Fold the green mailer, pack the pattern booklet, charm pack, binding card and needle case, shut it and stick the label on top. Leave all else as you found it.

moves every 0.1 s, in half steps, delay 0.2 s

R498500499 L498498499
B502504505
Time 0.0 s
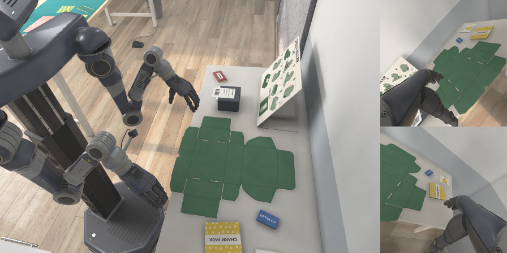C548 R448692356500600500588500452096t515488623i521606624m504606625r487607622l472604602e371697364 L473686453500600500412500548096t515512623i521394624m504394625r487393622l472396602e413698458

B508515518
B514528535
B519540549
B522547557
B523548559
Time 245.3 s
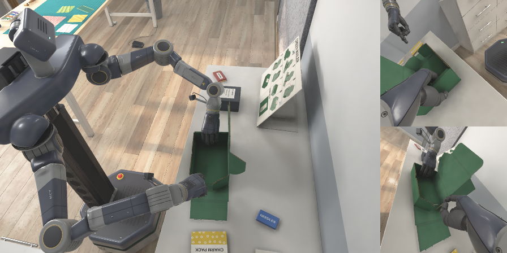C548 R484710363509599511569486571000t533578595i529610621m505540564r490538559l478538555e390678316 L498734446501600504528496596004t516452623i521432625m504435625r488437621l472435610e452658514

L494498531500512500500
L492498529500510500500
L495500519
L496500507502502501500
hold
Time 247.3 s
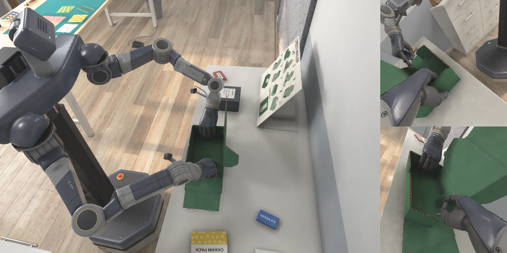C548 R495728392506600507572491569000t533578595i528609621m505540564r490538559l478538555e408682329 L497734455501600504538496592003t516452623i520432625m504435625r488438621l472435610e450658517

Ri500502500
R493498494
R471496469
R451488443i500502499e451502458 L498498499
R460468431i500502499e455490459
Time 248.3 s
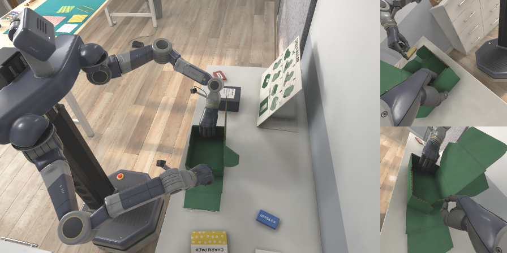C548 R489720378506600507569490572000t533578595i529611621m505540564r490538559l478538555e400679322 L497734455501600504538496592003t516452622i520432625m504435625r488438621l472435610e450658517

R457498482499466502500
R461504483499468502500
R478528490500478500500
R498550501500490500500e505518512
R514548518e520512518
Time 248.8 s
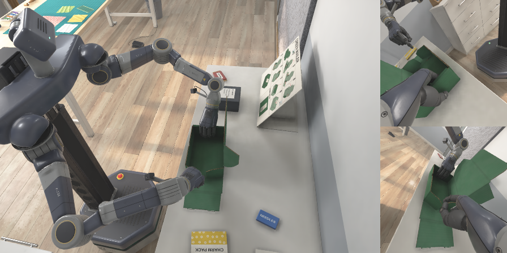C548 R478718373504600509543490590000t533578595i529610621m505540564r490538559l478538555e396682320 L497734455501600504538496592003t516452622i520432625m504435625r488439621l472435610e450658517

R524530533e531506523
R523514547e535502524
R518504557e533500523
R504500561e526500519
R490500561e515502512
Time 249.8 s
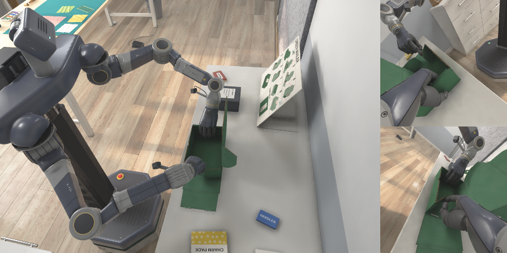C548 R480728394504600508540491591000t533578595i528609622m505540564r490538559l478538555e404685327 L497734455501600504538496592004t515452623i521432625m504435625r488438621l472435610e450658517

R501498496
R515496473i500500499
R527492445
R518482432
R503472433e490480483
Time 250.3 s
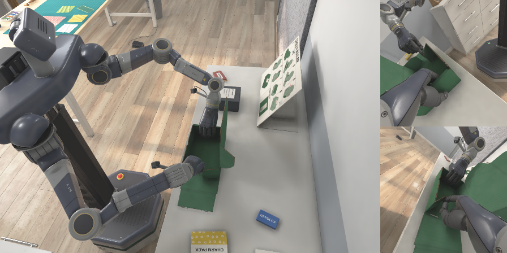C548 R482728391504600509540491591000t533578595i529610622m505540564r490538559l478538555e404684327 L497734455501600504539496592004t515453623i521433625m504435625r487438621l472435610e450658517

R491456442
R487448449
R489466439502498499500
R494492422504498499500
R498504415507498498500e486502492
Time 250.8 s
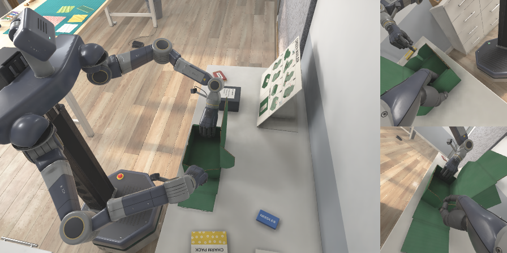C548 R482719376504600509540490591000t533578595i529610621m505540564r490538559l478538555e400680322 L497734455501600504539496592004t515453623i521433625m504435625r487438621l472435610e450658517

R498504421507498498500e491496494
R496502451
R496500484
hold
R499498502
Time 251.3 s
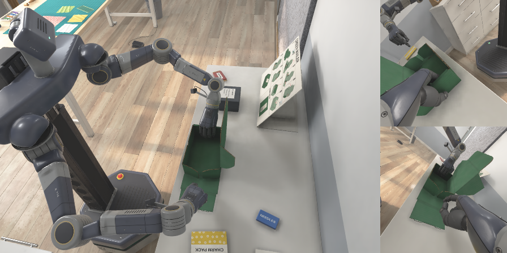C548 R482719356505599514538485591000t533578595i529610621m505540564r490538559l478538555e396680320 L497734455501600504539496592004t515453623i521433625m504435625r487438621l472435610e450658517

hold
Rt499494508i498499501
Rt496472524i493498502m501501503r500500501
Rt491446531i491496503m501502507r500501503l501500501
Rt487428521i492496502m501501507l501500502
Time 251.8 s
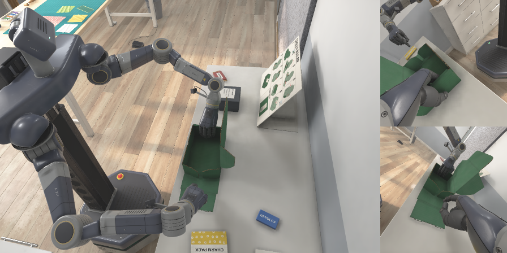C548 R482719356505599513539486591000t533575599i528610621m505540564r490538559l478538555e396680320 L497734455501600504538496592004t515453623i521433625m504435625r487438621l472435610e450658517

Rt487442507i493497501m500501506r500502505l501501504
Rt490462497m500502504
Rt494482497r500501503
Rt498491498
Rt499496499r500500501
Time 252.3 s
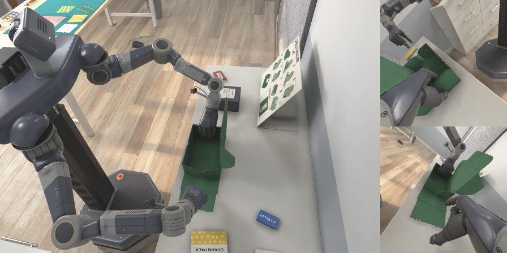C548 R482719356505599513539486591065t517494625i516606624m506543573r490540564l479538559e396680320 L497734455501600504539496592004t515453623i521433625m504435625r487438621l472435610e450658517

Rt500506501i500496502 Lt499482491i500511497m500506498
R499504504t500512501i500488502 L496498499t500494497i500504499m500502499r500501500
R501508504500502500500t500513501 L497498497t500501500i500499500m500499500r500499500l500499500
R500508506t500510497i500487495 L497498495t500502500i500498500m500498500r500497500l500497500
R500508506500502500500t500509492i500489491 L497500495t500503500i500497500m500496500r500496500l500496500
R502510507t500512483i500487483 L497498495t500503500i500496500m500496500r500495500l500495500
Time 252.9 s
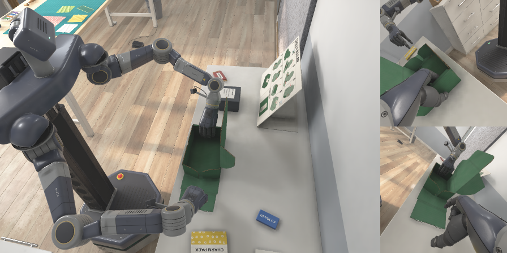C548 R482720357505599513539486591055t515500625i516595626m506544574r490540566l479539559e396680320 L497734455501600504538496592006t515454623i521432625m504435625r487438621l472435610e450658517

R503510505500502500500t500510485i500489487 L497498497t499522501i500489500m500490500r500490500l500491500
R503508505t501511490i501490492 L497498497i500492500m500494500r500493500l500493500
R500508506500502500500t500505499i501495499m500500499r500501500 L497494497t500517501i500497500m500498500l500496499
R500508506t500501499i500497500m500500501 L499464498i500503500m500502500
R500508506500502500500t500503498i501496498m500499500 L498430499i500505500
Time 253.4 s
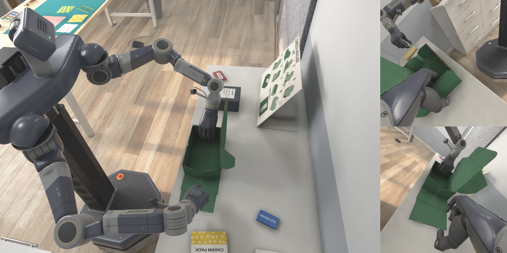C548 R483722358505599514541485590028t516517608i516576608m506544574r490540566l479539559e397682321 L497734454501600504538496592033t515472624i521422625m504425625r487428621l472425610e450658517

R502508507501504498500t501511496i502489495m500500498r500500498l500501498 L498416501i500505500
R502508507t500501499i500498499m500500499r500500501l500501500 L494422500498498499500
R501510504498502499500t500498501i499504502m500500501l500500501 L489442503492486500500
R500510506 L483462508485474500500
R502508509500502500500 L481474509481466501500
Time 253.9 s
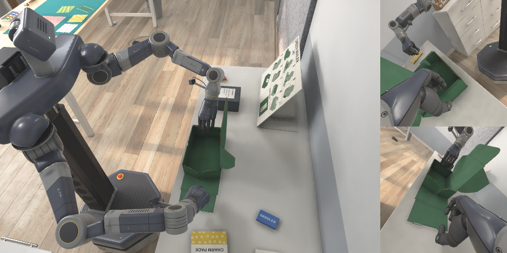C548 R484725360506599514543485589016t516524605i517567606m506543573r490540565l479539559e397684322 L496715453502600503537497593036t515478625i521427625m504427625r487427621l472425609e447647521

R502506507i500501500 L476482512479464501500
R499504502500502500500 L474484512477462500500
L475486510477462500500
L475486510479464501500
L475484510479464501500
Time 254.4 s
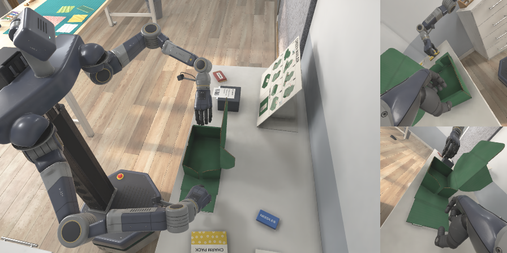C548 R485728361506599513544486588022t516521607i517572608m506543574r490540566l479539560e397685323 L490709455503599485504515599036t515478625i521428625m504427625r487427621l472425609e434647539

L475484510479462501500
L477486508481464501500
L484492504487480501500
hold
hold
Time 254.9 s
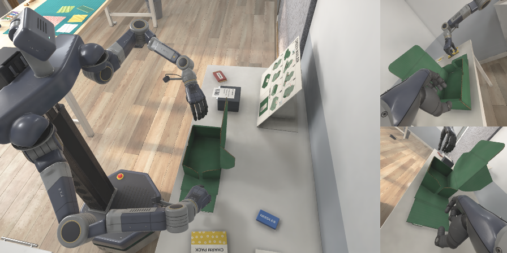C548 R485728361506599513544486588022t516521607i517572608m506543574r490540566l479539560e397685323 L485705457510594469471533590036t515478625i521428625m504427625r487427621l472425609e420648549

L498500499500500500500
L498498501
hold
hold
R498498499
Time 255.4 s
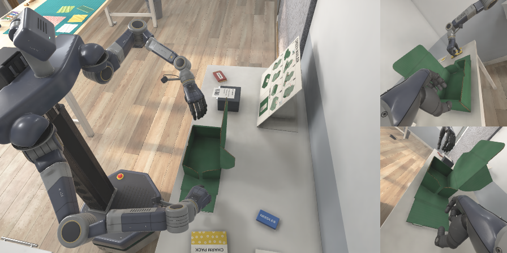C548 R485728361506599513544486588022t516521607i517572608m506543574r490540566l479539560e397685323 L485706457510594468470534589036t515478625i521428625m504427625r487427621l472425609e419649549

hold
L498500501
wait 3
R498498499 L499498498
L501494490495500497500
L502488476488498491500e502516501
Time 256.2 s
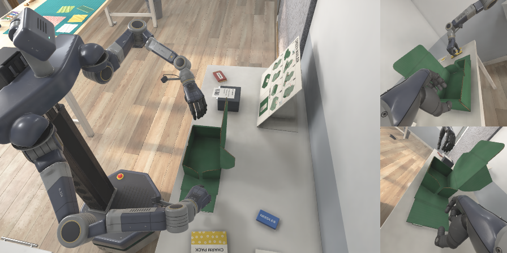C548 R485727361506599513544486588022t516521607i517572608m506543574r490540566l479539560e397685323 L485706457510594468470534589036t515478625i521428625m504427625r487427621l472425609e419649549

L503480464479496484500e499530502
Re502494499 L506470454472494480500e499546502
L511460449465488476500e498556501
L517454453464480474500e494566500
L520452464465472474500e488582497
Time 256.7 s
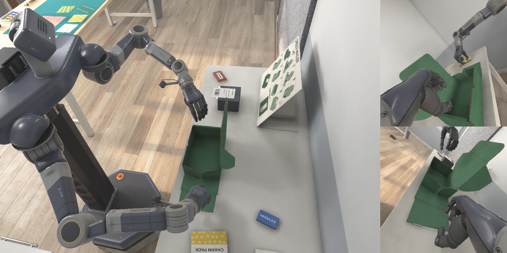C548 R485727361506599513544486588022t516521607i517572608m506543574r490540566l479539560e397684322 L487698446527582449473557578036t515478625i521428625m504427625r487427621l472425609e419658550

L520454478468464479500e483588493
L520464493473460485500e481590487
L515480504481458493500e478592480
L509494515489458501500e476590475
L497514518497462510500e475586470
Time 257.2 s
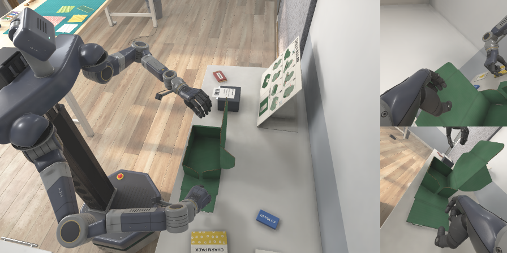C548 R485727361506599513544486588022t516521607i517572608m506543574r490540566l479539560e397684322 L494688441555561444465579551036t515478625i521428625m504427625r487427621l472425609e415676549

L485526517504468518500e474578466
L474536514508476523500e474568464
L464538509513486522500e476560465
L460536504513492522500e480550468
L461532500511498520500e485538471
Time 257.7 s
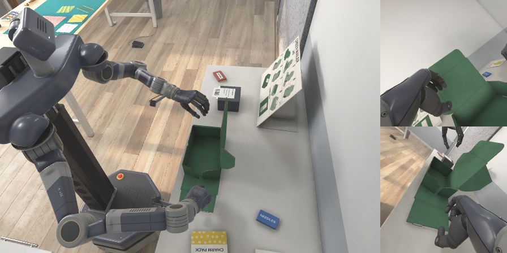C548 R485727361506599513544486588022t516521607i517572608m506543574r490540566l479539560e397684322 L491694445560571462440571538036t515478625i521428625m504427625r487427621l472425609e408698541

L466524497510502515500e489526478
L474516497508502510500e494516484
L486506498e498508491
L494502500501500502500e502502499
Le504498501
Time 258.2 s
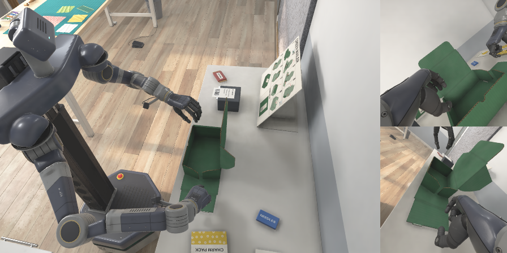C548 R485727361506599513544486588022t516521607i517572608m506543574r490540566l479539560e397684322 L482702445549582470431558543036t515478625i521428625m504427625r487427621l472425609e402709533

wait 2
Lt501500500i500499500
Lt520491499i501484501m500493502r500498501
Lt544470490i503459494m500475504r499484502l499494500
Lt550450474i505446483m500444494r498461498l495482496
Lt530439459i504452477m500433478r496446487l491467488
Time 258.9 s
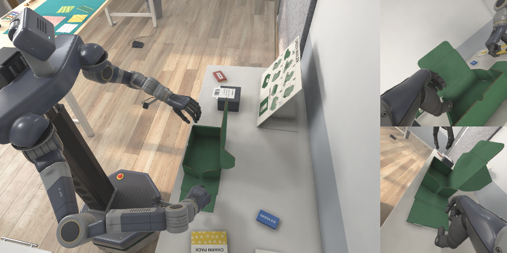C548 R485727361506599513544486588022t516521607i517572608m506543574r490540566l479539560e397684322 L482702445549582470430557543039t527474625i521418626m504423627r487426622l472424609e402709533

Lt495442457i503470479m500449474r496448476l490462479
Lt491467473i501486487
Lt491485488i501498497m500498498r499490492l498492494
Lt496499502i501506506m500518514r501504504l501500500
Lt493509512i502512511m501567521r502537519l501511508
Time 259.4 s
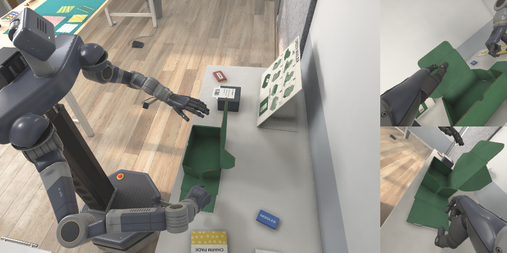C548 R485727361506599513544486588022t516521607i517572608m506543574r490540566l479539560e397684322 L482702445549582470430557543030t561399575i526359600m504349604r482359601l461381589e402709533

Lt486516517i502523517m501601487r506586505l508553512
Lt478520515i502519513m501586446r507595461l515578485
Lt480513507m500542443r505562442l514564457
Lt487507503i500509504r502518455l511526454
Lt495504501
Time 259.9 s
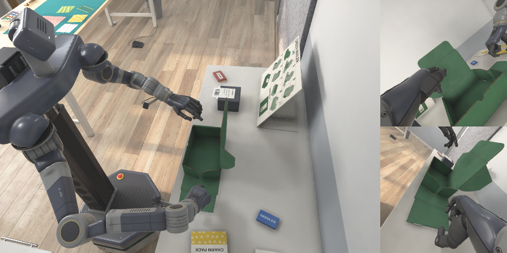C548 R485727361506599513544486588022t516521607i517572608m506543574r490540566l479539560e397684322 L482702445549582470430557543000t541415593i529383618m505460584r489459591l471452592e402709533

Lt498503502m500499495r500499494l501499493
L502502499503498505500t500503501r500498496
L513512491511492522500t501502500l500500499
L521522483517488538500
L524524480520486543500
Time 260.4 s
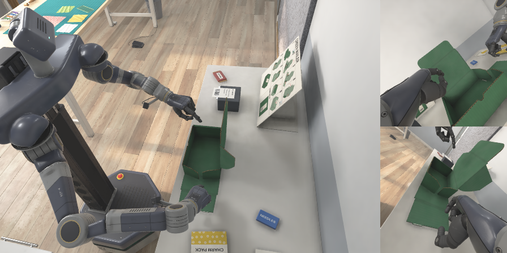C548 R485727361506599513544486588022t516521607i517572608m506543574r490540566l479539560e397684322 L482703445546584473427554543000t532422595i529390621m505460564r490463560l478463555e409707532

L524522480520484541500
L522520479520484541500
L520528480519486538500
L514548487514488526500e541478463
R498500501 L508566494508492517500e509504482
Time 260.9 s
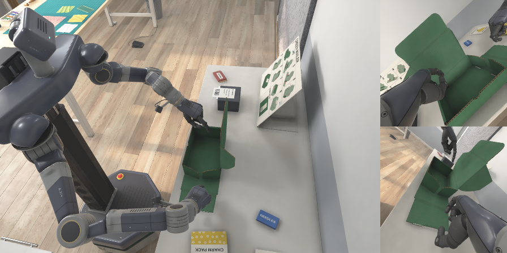C548 R485727361506599513544486588022t516521607i517572608m506543574r490540566l479539560e397684322 L488709441515599492409516538000t533422594i529390621m505460564r490462559l478463555e433697522

R498504501 L504580499e486526492
R498516501 L500582500
R498538499 L498568501
R500548500 L498546501
R500530500 L498522501
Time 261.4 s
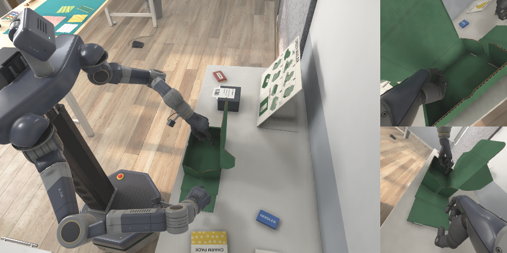C548 R485730360506599513544486588022t516521607i517572608m506543574r490540566l479539560e397686323 L490730439500600500406500533000t533422594i529390621m505460564r490462559l478463555e433701517

hold
hold
hold
hold
R499506504 L500510500
